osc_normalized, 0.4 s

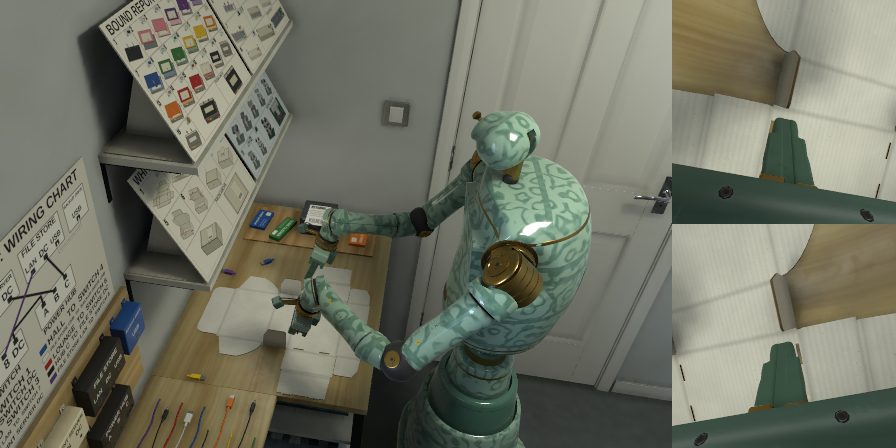R 549 -128 91, 34 17 -92, -4 -98 -20, 0. L 559 98 90, 33 -19 -93, -4 -98 18, 0. Base. Camera 362 1271 1375, 6 -79 -61, -99 -12 5

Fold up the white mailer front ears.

[-0.571, -0.326, -0.171, -0.197, 0.002, 0.001, 0.99, -0.543, 0.372, -0.165, 0.198, -0.009, -0.006, 1.00, 0.000, 0.000, 0.000]
